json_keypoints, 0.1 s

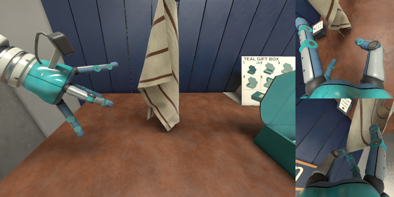R 489 -58 466, 70 17 -69, -15 98 9, 0, tips 0 0 123, 76 0 122, 0 8 126, -75 0 122. L 389 117 202, 41 -67 -63, -77 -62 16, 70, tips 0 42 124, 93 0 111, 0 -42 124, -95 0 110. Base. Head 0 28. Camera 168 0 322, 88 0 -47, 0 -100 0
{"right": {"points": [404.1, -78.5, 548.5, 490.0, -67.4, 464.9, 487.0, -47.7, 466.8], "thumb": [0.0, 0.1, 123.1], "index": [75.6, 0.0, 122.0], "middle": [0.0, 8.4, 126.1], "ring": [-75.4, 0.0, 122.0]}, "left": {"points": [340.4, 196.4, 277.0, 354.7, 88.5, 209.3, 423.7, 144.6, 194.5], "thumb": [0.0, 41.6, 123.6], "index": [93.5, 0.0, 111.0], "middle": [0.0, -41.9, 123.6], "ring": [-95.0, 0.0, 109.7]}, "base": [0.0, 0.0, 0.000], "head": [0.001, 0.489]}

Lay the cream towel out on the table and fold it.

{"right": {"points": [404.9, -77.0, 547.8, 490.5, -68.1, 463.6, 489.3, -48.4, 466.8], "thumb": [0.0, 17.2, 111.4], "index": [76.3, 0.0, 121.6], "middle": [0.0, -21.4, 105.3], "ring": [-75.3, 0.0, 122.1]}, "left": {"points": [342.1, 199.7, 277.3, 355.6, 91.4, 210.1, 426.5, 145.7, 197.3], "thumb": [0.0, 41.7, 123.5], "index": [96.6, 0.0, 108.0], "middle": [0.0, -42.0, 123.5], "ring": [-96.6, 0.0, 108.1]}, "head": [0.001, 0.490]}
